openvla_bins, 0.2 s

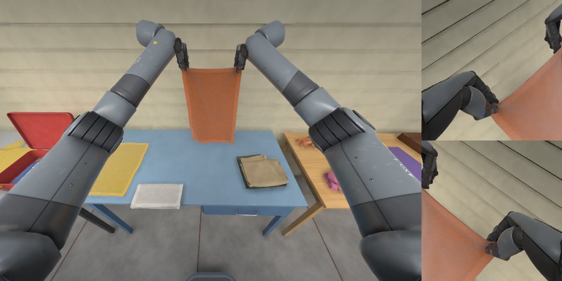R 124 -340 657, -15 41 90, -17 -91 39, 0, tips 15 37 124, 24 51 125, 6 52 126, -13 47 121. L -117 -347 654, 17 40 90, -21 91 -36, 0, tips 15 -37 124, 24 -49 125, 6 -50 125, -13 -48 121. Base. Head 0 43. Camera 1688, 0 -73 -68

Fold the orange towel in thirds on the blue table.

128 128 128 128 128 128 0 128 128 128 128 128 128 128 128 128 128 128 128 128 128 128 128 128 128 0 128 128 128 128 128 128 128 128 128 128 128 128 128 128 128 128 128
